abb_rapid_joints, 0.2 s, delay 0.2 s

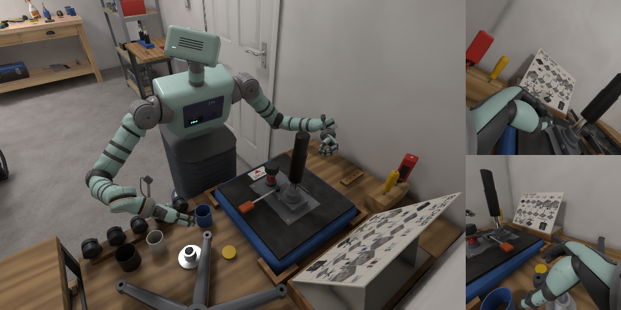R joints 27 55 5 109 117 -82 40, 509 -245 170, -21 66 -72, 94 34 3, 72, tips 13 -4 105, 18 81 106, 4 81 105. L joints 14 36 30 98 130 -75 43, 515 360 188, 16 -98 -9, -99 -17 0, 0, tips 12 -35 104, 18 -42 105, 4 -41 105. Torso joints 120. Base. Camera 1040 -335 839, -68 36 -64, 49 87 -3
T_ROB_R: MoveAbsJ [27.4,54.8,5.2,108.7,117.4,-81.7,39.8], vmax, fine, tool0;
T_ROB_R: g_MoveTo 72.0;
T_ROB_R: Set_thumb [12.8,-3.5,104.6];
T_ROB_R: Set_index [18.0,81.1,105.7];
T_ROB_R: Set_middle [3.7,81.1,105.4];
T_ROB_L: MoveAbsJ [14.3,35.9,30.3,98.1,129.7,-74.5,42.8], vmax, fine, tool0;
T_ROB_L: g_MoveTo 0.0;
T_ROB_L: Set_thumb [11.9,-34.6,103.7];
T_ROB_L: Set_index [18.0,-41.8,105.0];
T_ROB_L: Set_middle [3.9,-41.3,104.7];
Set_torso [119.7];
Set_base [0.0,0.0,0.0];

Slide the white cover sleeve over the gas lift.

T_ROB_R: MoveAbsJ [19.1,53.4,11.8,96.0,128.4,-88.2,24.4], vmax, fine, tool0;
T_ROB_R: Set_middle [3.7,81.3,105.4];
T_ROB_L: MoveAbsJ [14.3,35.9,30.3,98.1,129.6,-74.5,42.7], vmax, fine, tool0;
T_ROB_L: Set_thumb [12.8,-36.9,103.2];
T_ROB_L: Set_index [17.3,-39.7,104.1];
T_ROB_L: Set_middle [3.3,-40.2,104.9];
Set_base [-0.2,0.0,0.0];
